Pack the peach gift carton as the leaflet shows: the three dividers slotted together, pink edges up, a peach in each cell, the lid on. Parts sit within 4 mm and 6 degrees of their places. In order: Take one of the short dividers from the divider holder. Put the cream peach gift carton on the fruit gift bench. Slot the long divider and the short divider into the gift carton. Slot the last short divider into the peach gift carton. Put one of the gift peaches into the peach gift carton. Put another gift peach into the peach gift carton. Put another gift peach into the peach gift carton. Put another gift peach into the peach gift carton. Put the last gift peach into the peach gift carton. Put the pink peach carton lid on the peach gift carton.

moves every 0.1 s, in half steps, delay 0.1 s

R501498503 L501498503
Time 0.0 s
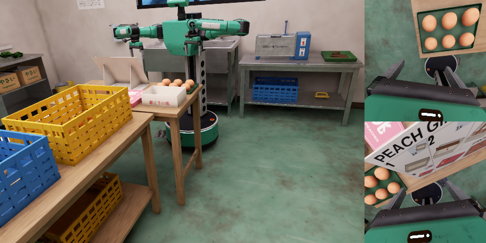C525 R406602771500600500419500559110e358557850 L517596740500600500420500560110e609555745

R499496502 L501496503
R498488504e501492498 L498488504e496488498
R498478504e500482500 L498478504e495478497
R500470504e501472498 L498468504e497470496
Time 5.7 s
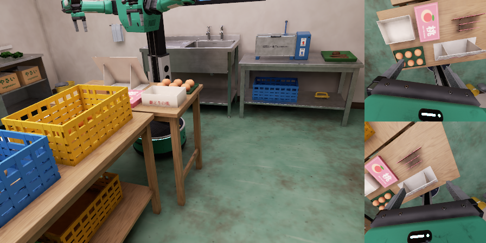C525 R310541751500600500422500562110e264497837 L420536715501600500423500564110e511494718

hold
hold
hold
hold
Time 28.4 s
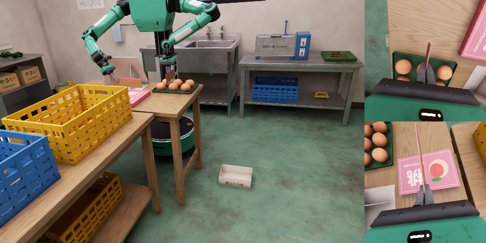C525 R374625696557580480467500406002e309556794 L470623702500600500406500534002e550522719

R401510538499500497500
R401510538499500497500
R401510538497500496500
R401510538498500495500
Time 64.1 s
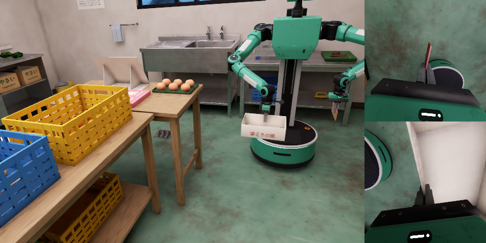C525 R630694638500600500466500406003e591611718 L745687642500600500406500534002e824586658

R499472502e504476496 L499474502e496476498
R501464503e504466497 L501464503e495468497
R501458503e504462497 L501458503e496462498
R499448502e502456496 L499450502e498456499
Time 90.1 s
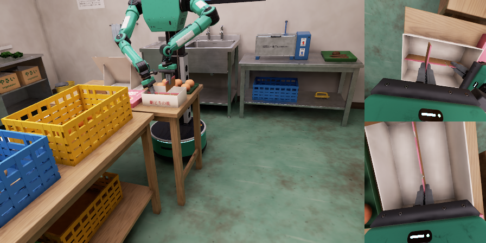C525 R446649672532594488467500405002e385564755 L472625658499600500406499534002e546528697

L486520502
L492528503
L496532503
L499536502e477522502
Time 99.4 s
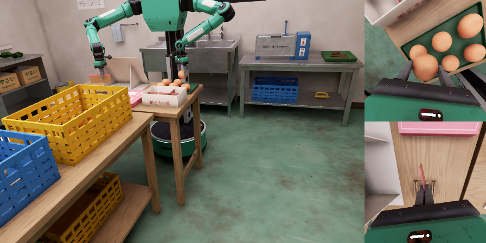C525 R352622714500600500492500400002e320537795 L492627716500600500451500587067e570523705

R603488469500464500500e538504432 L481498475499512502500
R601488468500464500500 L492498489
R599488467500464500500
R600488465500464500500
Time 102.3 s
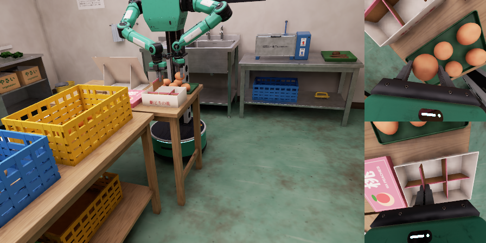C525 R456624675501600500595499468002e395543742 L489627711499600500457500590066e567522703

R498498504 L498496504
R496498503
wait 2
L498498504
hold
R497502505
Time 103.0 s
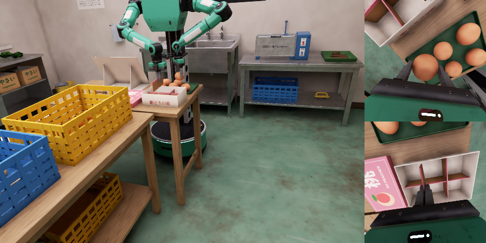C525 R456624675501600500595499468002e395543742 L489627711499600500457500590066e567522703

R493510505500502500500
R491520504 L498496504
R494528504
R498532504
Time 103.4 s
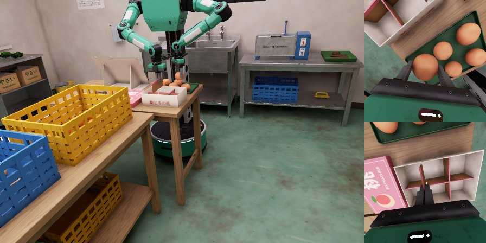C525 R455628676501600500594499467002e396545743 L488627711499600500457500590066e567522703

R499534502
R501540503
R500550504
R500556504
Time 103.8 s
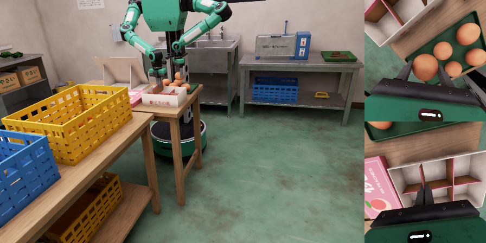C525 R455638676501600500594499467002e401550745 L489627711499600500457500590066e567522703

R496552503
R498540504
R498526504
R500514504
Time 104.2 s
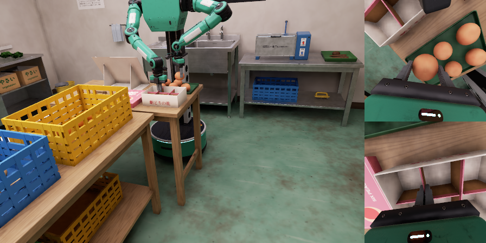C525 R455648676501600500594499467002e407554747 L489627711499600500457500590066e567522703

R498504504
hold
hold
R496500503500500500515
hold
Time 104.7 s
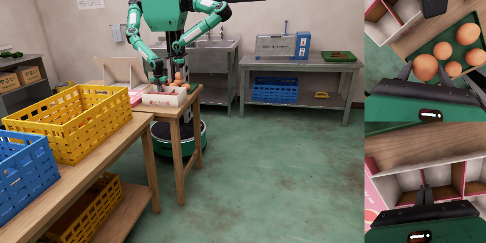C525 R455648676501600500594499467002e408555747 L488627711499600500457500590066e567522703

hold
hold
R499486506
R498470504
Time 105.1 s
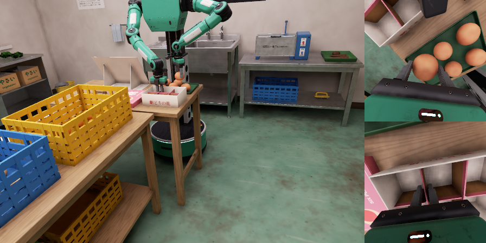C525 R455649676501600500594499467017e407555747 L488627711499600500457499590066e567522703

R496446503
R499420502
R488406505500506500500 L496496496
R472408511500516500500 L487496485
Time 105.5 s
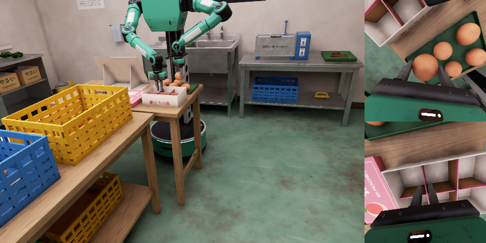C525 R455636676501600499594499467017e397548744 L488627711499600500457499590066e567522703

R444432519500530500540 L474496467
R416470525501546498540 L462498447
R397500527503556499540 L453498434
R394510529503558499540 L449496428e446494478
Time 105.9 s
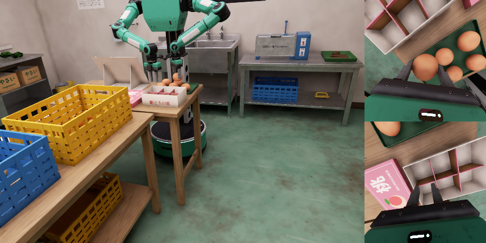C525 R441625679500600499582499443053e377544747 L482627702499600500457499590066e560523700

R395510530500558500540 L448496425
R395510530500558500529 L450496426
R398510529500558500500 L456496436
R396508529500558500500 L464494446
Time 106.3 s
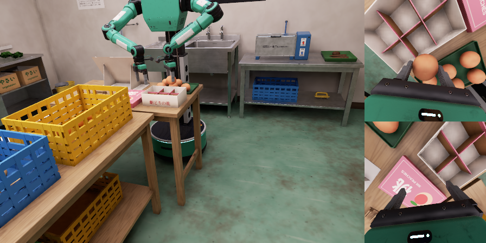C525 R419627685500600499550499414110e359545756 L471627685499600500457499590067e549523696

R396510529502556501500 L472496462
R395510530502556501500 L481496475
R398510529500556500500 L491496487
R399512528500556500500
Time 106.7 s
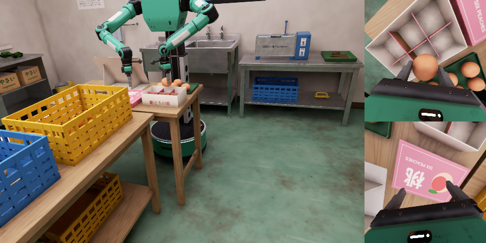C525 R396630691500600500510500400110e345546767 L466627677499600500457500590066e545524696

R409514526500552500500
R424514522499544502500
R443510516499532502500
R462508513500520500500 L501498503
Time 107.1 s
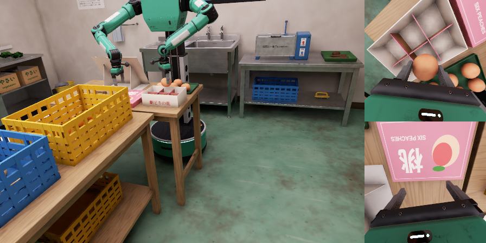C525 R378633696500600499474499403110e337548776 L466627677499600500457500590066e545524696

R479504507500512500500
hold
hold
hold
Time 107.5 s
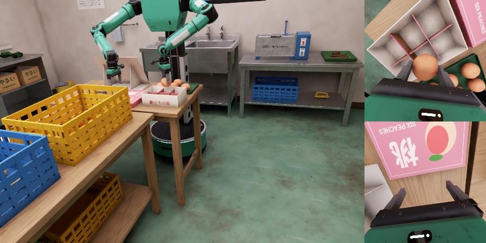C525 R374634697500600499466499406110e336548777 L466627677499600500457500590066e544524696

hold
hold
R504498502
L502496501
hold
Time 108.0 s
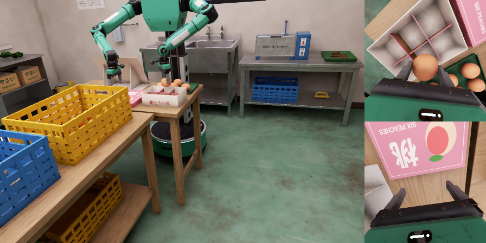C525 R374634697500600499467499406110e336548777 L466627677499600500457500590066e544524696

hold
hold
L501512503e486504497
L499530502501502498500
L499544502
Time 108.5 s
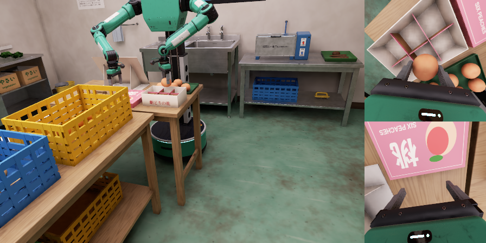C525 R374634697500600499467499406110e336548777 L466629677499600500457500590066e543525695

L499550502498500499500
L501548503
L503544504
L502532501
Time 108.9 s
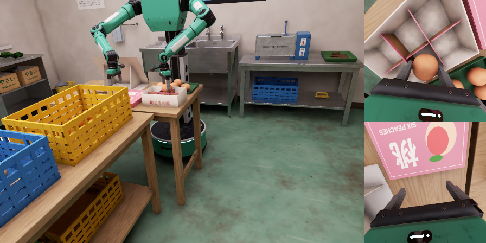C525 R374634697500600499467499406110e336548777 L466640677500600500458500591067e539532696

L500522500
L499518502
L499520502
L500514500e482512500
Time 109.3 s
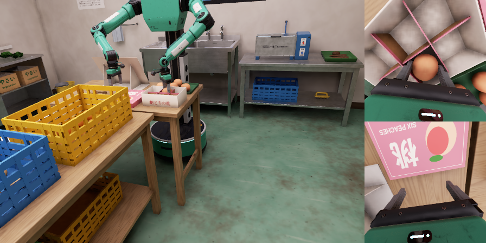C525 R374634697500600499467499406110e336548777 L465646677500600500458500591066e538536697

L502508501e485506499
hold
L502500505500500500510
L501498503500500500506
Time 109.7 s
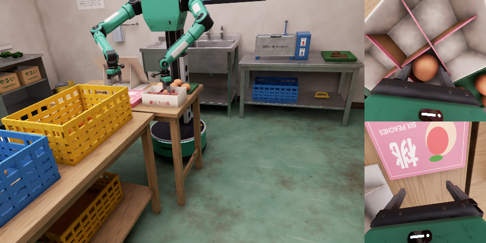C525 R374634697500600499467499406110e336548777 L465648677500600500458500591066e537536697

hold
hold
hold
hold
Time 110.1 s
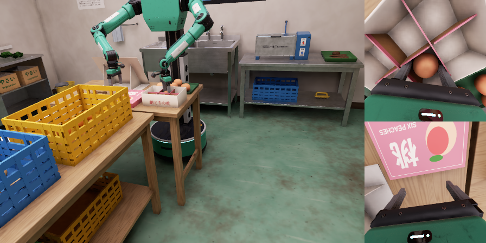C525 R374634697500600499467499406110e336548777 L465648677500600500458500591073e537536697

L501480503
L501456503
L501428503
L499408506e522448491
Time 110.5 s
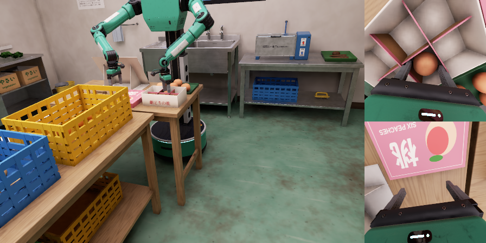C525 R374634697500600499467499406110e336548777 L466642677500600500458500591072e540531696

L497410532e520448492
L495428563500500500508e520460496
L494466589e512482499
L495500605
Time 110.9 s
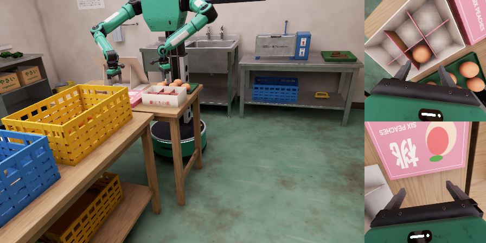C525 R374634697500600499467499406110e336548777 L465625686500600499458501591080e545522695

L493518613
L491520612
L491518612502500501500e479526501
L493518613
